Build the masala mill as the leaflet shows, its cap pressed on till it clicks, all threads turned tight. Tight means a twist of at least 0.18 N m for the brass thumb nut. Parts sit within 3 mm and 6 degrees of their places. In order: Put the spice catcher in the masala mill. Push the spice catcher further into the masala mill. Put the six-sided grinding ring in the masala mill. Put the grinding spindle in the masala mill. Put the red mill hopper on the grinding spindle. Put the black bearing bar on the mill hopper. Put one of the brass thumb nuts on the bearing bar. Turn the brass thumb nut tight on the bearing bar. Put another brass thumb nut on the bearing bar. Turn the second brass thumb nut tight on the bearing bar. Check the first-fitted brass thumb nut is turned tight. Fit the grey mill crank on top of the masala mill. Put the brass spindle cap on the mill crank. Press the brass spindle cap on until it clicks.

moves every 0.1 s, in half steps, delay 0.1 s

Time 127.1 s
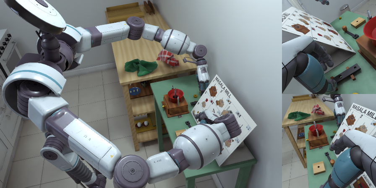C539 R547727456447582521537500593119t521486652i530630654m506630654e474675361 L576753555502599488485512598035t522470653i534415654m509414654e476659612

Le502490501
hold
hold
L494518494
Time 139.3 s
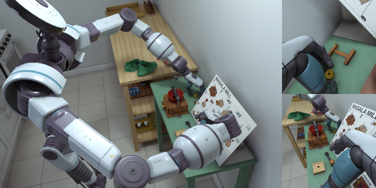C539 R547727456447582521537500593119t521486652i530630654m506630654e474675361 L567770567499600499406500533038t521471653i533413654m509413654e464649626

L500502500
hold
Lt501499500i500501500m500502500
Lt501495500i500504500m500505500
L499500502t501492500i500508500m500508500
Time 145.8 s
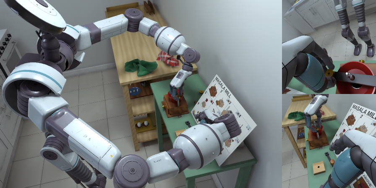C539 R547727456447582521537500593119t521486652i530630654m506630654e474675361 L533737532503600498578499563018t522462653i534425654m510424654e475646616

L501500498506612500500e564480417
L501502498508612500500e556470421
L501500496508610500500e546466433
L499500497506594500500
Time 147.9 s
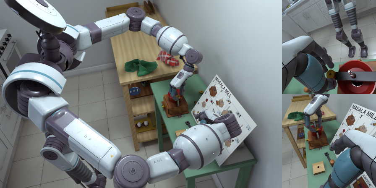C539 R547727456447582521537500593119t521486652i530630654m506630654e474675361 L533736531502600500572498569027t522467653i534419654m509420655e477644614

L499500502494392498500t499500500
L497498501494398498500e428476563
L498500499494414498500
L498498499494432498500
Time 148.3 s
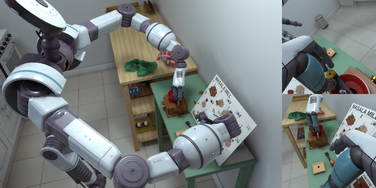C539 R547727456447582521537500593119t521486652i530630654m506630654e474675361 L533736531502600500506499600028t521467653i534418654m509418655e462641628

L498502499496444499500e473472521
L499500502498448499500
L500500500499450497500
L498500499499452497500e487484508
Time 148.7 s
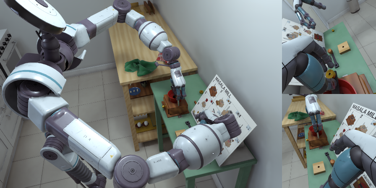C539 R547727456447582521537500593119t521486652i530630654m506630654e474675361 L533736531502600499463501593028t521467653i534418654m509418655e456635633

L498500499498454499500
L498500499498454499500
L500500500498454499500
L498502499498450499500
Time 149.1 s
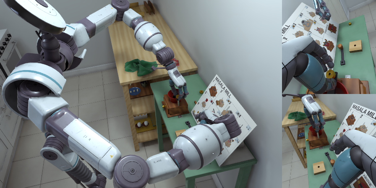C539 R547727456447582521537500593119t521486652i530630654m506630654e474675361 L533736531502600499434502575028t521467653i534418654m509418655e454634634

L500500500498442499500
L500500500498436499500e501534498
L501498498498430499500
L501500498498418499500
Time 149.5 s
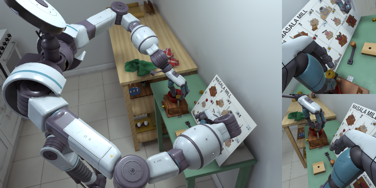C539 R547727456447582521537500593119t521486652i530630654m506630654e474675361 L533736531502600498411502545028t521467653i534418654m509418655e452641636

L501502498500406500500e549536463
L501502498500396500500
L501500498500390500500e583534429
L500506500500388500500
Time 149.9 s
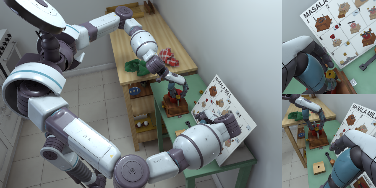C539 R547727456447582521537500593119t521486652i530630654m506630654e474675361 L533736531502600497401502483028t521467653i534418654m509418655e460648629

L501506498501390503500e584540413
L497508497501402503500
L497504497501422503500e552530434
L496506499503454503500
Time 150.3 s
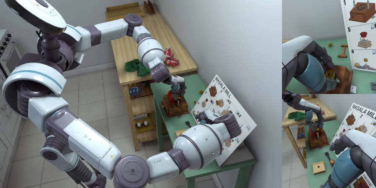C539 R547727456447582521537500593119t521486652i530630654m506630654e474675361 L534737531504600497439500421028t521467653i534418654m509418655e474656615

L498502499503482503500
hold
hold
hold
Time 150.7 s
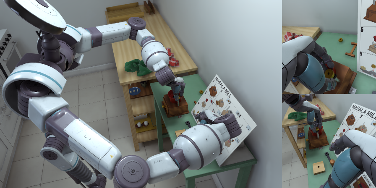C539 R547727456447582521537500593119t521486652i530630654m506630654e474675361 L533737531503600499457500410028t521467653i534418654m509418655e478658610

hold
L500500500501500504500t500496500i500503500m500504500
L502500501502500507500t500493500i500506500m500507500
Lt500490500i500509500m500505500
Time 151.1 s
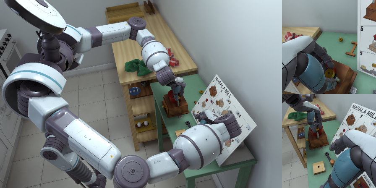C539 R547727456447582521537500593119t521486652i530630654m506630654e474676361 L533737531501600499457500410024t521465653i534420654m509420655e478658610

Lt501500500i500505500
Lt501496499i499500500m499503499
L499500502500504500500t501490497i499502499m499505498
L500500500499526502500t501487496i499504498m499506497
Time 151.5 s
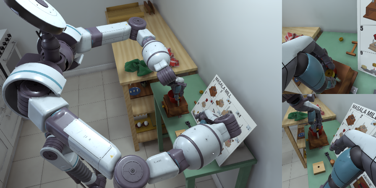C539 R547727456447582521537500593119t521486652i530630654m506630654e474676361 L533737531500600500456500410020t521463654i534423655m509423655e479658609

L499500502500554500500t501488497m500505498
L499500502498582499500i499505498m500505498e452466560
L499500502498602499500t501487497m500506498
L499500502498612499500t501485496i499506499e422458583
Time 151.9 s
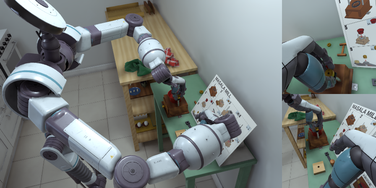C539 R547727456447582521537500593119t521486652i530630654m506630654e474676361 L533738531499600500423499436018t522462653i534424654m509424654e474655616

L499500502498614499500i499506498m500507497
L500500500497608501500t500485495e422464568
L500500500497602501500
L500500500496592501500
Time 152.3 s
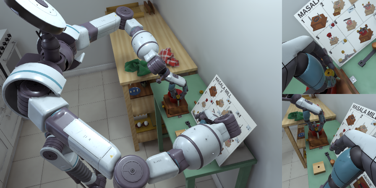C539 R547727456447582521537500593119t521486652i530630654m506630654e474676361 L533737531499600501400499507017t522461653i534424654m509424654e459647630

L500500500496584501500e469466524
L500500500496572501500
L500498500496562501500
L500498500497554501500e511462493
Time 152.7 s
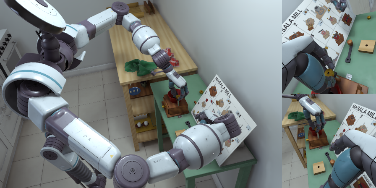C539 R547727456447582521537500593119t521486652i530630654m506630654e474675361 L533738531499600501419499559017t521461653i534424654m509424654e453640635

L502500501499550502500
L503498499500548500500
L503498499500548500500
L503500499499552502500e508526494
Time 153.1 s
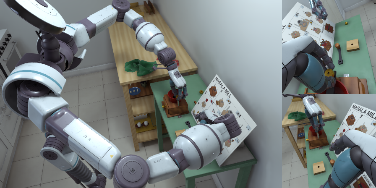C539 R547727456447582521537500593119t521486652i530630654m506630654e474675361 L533737531500600500445500583017t521461653i534424654m509424654e455634633

L501500498499556502500
L501498498499564502500
L501500498499572502500
L501500498499584502500
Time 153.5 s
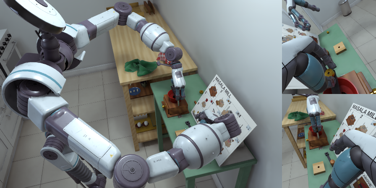C539 R547727456447582521537500593119t521486652i530630654m506630654e474675361 L533737532500600500483500598017t522462653i534424654m509424654e458640631

L501498498499598502500e562530448
L499498497501608503500t499485496m500506498
L499500496501612503500e582512419
L499498496502614501500
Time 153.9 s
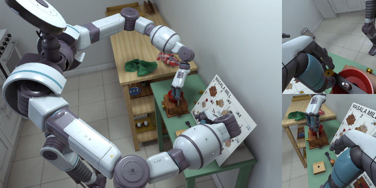C539 R547727456447582521537500593119t521486652i530630654m506630654e474676361 L533737532500600499549501587017t521462653i534424654m509424654e468647622

L499498497504616501500e577498409
L499500497504616501500e572492409
L499498497506616502500e567474414
L499498497506606502500
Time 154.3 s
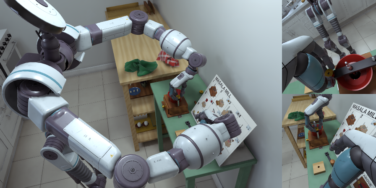C539 R547727456447582521537500593119t521486652i530630654m506630654e474675361 L533738532500600497597501526017t521462653i534424654m509424654e483647606

L499498497506588502500e536480446
L496498499504560501500
L496498499504530499500
hold
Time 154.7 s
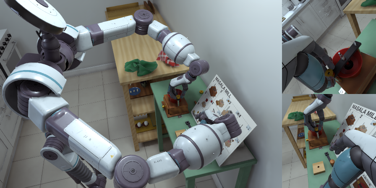C539 R547727456447582521537500593119t521486652i530630654m506630654e474675361 L533738531499600498596500473017t521462653i534424654m509424654e490643596

hold
hold
L498496499t500492498i499503499m500503499
L498494499502496501500t500501500i500501500m500501500
L498490499500474500500i500499500m500499500
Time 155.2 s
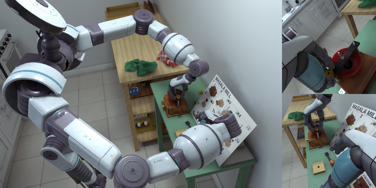C539 R547727456447582521537500593119t521486652i530630654m506630654e474675361 L533738531499600499596501472018t522462653i534423654m509424655e491643595

L497490501501444498500e483504528
L499494502503414499500t499500500i500499500m500498500e471506545
L501498503500396500500t500501500i500499500m500498500
L499502504500386500500t500503500i500496500m500496500e445512575
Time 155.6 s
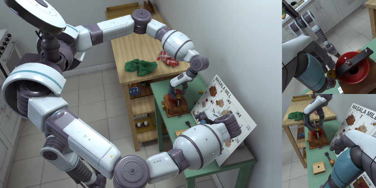C539 R547727456447582521537500593119t521486652i530630654m506630654e474675361 L533736531500600500599500515022t521464653i534422654m509422655e488643599

L500500506498384499500t501503500i500497500m500497500
L499498504498384499500i500499500m500497500e426498588
L497502503498384499500t500501500i500499500
L497500501498388499500t500499500e420488582
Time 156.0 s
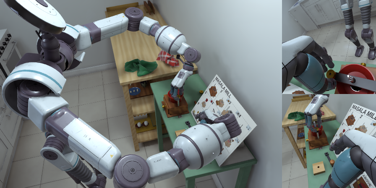C539 R547727456447582521537500593119t521486652i530630654m506630654e474675361 L533736531499600501558500582028t521467653i534419654m509419655e476645615

L499498502498392499500
L497500501497408497500e437474554
L496502501499424497500i499500500
L498500499499434497500
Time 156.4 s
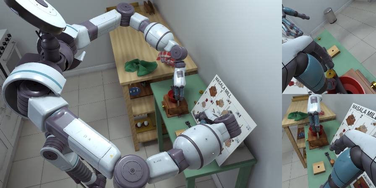C539 R547727456447582521537500593119t521486652i530630654m506630654e474675361 L533736531499600500492500600028t522466653i534418654m509418655e462641628

L500500500499438497500e475466519
L498502499499444497500
L498500499501450498500
L498500499501452498500e487492508
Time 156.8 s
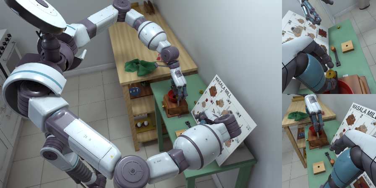C539 R547727456447582521537500593119t521486652i530630654m506630654e474676361 L533736531499600500451500587028t522466653i533418654m509418655e457634632

L498500499501452498500
L497502501500450500500
L500500500500446500500
L500500500501444498500
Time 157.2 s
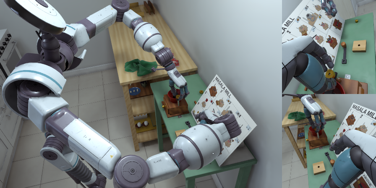C539 R547727456447582521537500593119t521486652i530630654m506630654e474675361 L533736531498600500425499566028t522466653i533418654m509418655e454635634

L501500498501442498500e500530500
L500500500501434498500
L501500498501420498500e527530479
L499502497503408499500
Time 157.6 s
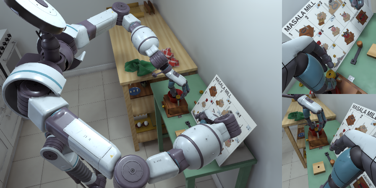C539 R547727456447582521537500593119t521486652i530630654m506630654e474675361 L533736531499600499404499527028t522466653i533418654m509418655e454641634

L501502498503396499500e567532446
L501502498502388501500
L501504498502384501500e589534417
L499506497504386501500
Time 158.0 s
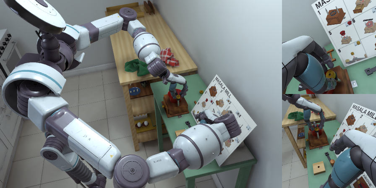C539 R547727456447582521537500593119t521486652i530630654m506630654e474675361 L533736531500600497410498456028t521466653i533418654m509418655e465648625

L499508497506402502500e569536419
L496506499506424502500e549530436
L496504501506456502500
L496504501503482503500
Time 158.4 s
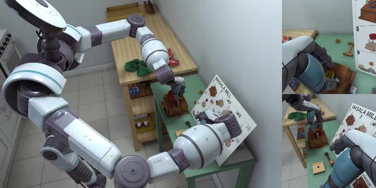C539 R548727456447582521537500593119t521486652i530630654m506630654e474675361 L534737531501600498454499411028t521466653i533418654m509418655e478654611

hold
hold
hold
hold
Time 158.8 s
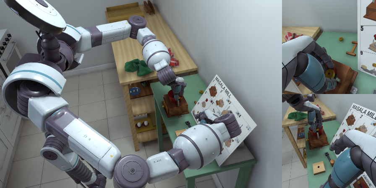C539 R547727456447582521537500593119t521486652i530630654m506630654e474675361 L533737532500600499457499410028t521466653i533418654m509418655e479656609

L498502499
L498502499
hold
hold
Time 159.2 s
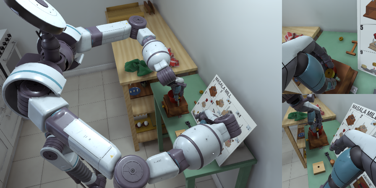C539 R547727456447582521537500593119t521486652i530630654m506630654e474675361 L533738531500600500457499410028t521466653i533418654m509418655e479656609

Lt500498500m500502500
Lt500494500i500504500m500505500
Lt500491500i500507500m500509500
Lt500495500i500510500m500505500
Lt500497499i500500499m500501499
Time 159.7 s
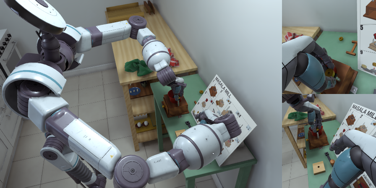C539 R547727456447582521537500593119t521486652i530630654m506630654e474675361 L533738531500600500457499410020t521462654i534422655m509423655e479656609

L501502498500504500500t501491497i499501499m500503498
L501502498500526500500t501485495i499503498m499506497
L502500501500554500500t501484495i499506498m499507497
L501500503498584499500i499507498m500508497e452464560
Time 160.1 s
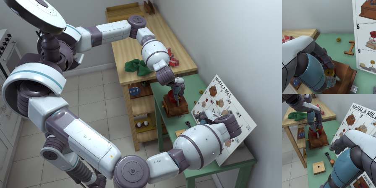C539 R547727456447582521537500593119t521486652i530630654m506630654e474676361 L533738531499600500447500415018t522460653i533422654m509423654e479655610

L501500503498604499500
L502500501498614499500e419460584
L502500501498614499500
L501500498496610499500e422466568
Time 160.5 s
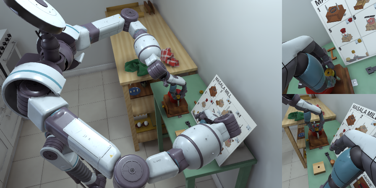C539 R547727456447582521537500593119t521486652i530630654m506630654e474675361 L533738531499600501404499471017t522461653i533423654m509423654e467649623

L501500498496606501500
L501500498496596501500
L501500498496582501500e475462519
L501500498497570501500
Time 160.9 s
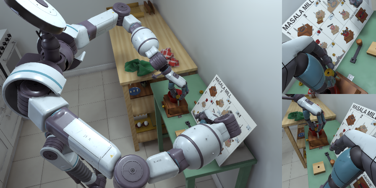C539 R547727456447582521537500593119t521486652i530630654m506630654e474676361 L533738531499600501408499540017t521461653i533423654m509423654e455642634

L501500498497562501500
L501498496498554499500
L501500498498548499500
L501500498499546502500
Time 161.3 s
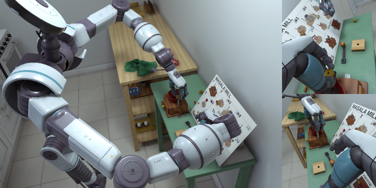C539 R547727456447582521537500593119t521486652i530630654m506630654e474676361 L533738531500600500433500574018t522461653i533423654m509424654e455634634

L501500496499544502500e511508493
L501500496499548502500e500548500
L499500497499554502500
L499500497499562502500
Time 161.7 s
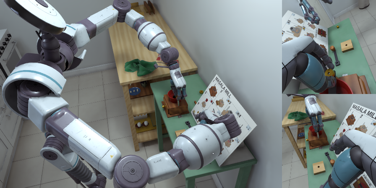C539 R547727456447582521537500593119t521486652i530630654m506630654e474675361 L533738531500600500460500592017t523462653i533423654m509424654e457635632

L499502496499572502500
L499502496499584502500
L499502496499600502500
L497502495499610502500t497484496m499506498e574526431
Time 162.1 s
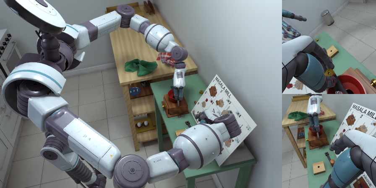C539 R547727456447582521537500593119t521486652i530630654m506630654e474675361 L533737532500600500511500599017t524461653i533423654m509424654e462644628

L497502497499616502500
L497502497501616503500e581504414
L497500495501616503500
L497498495504616501500e572492411
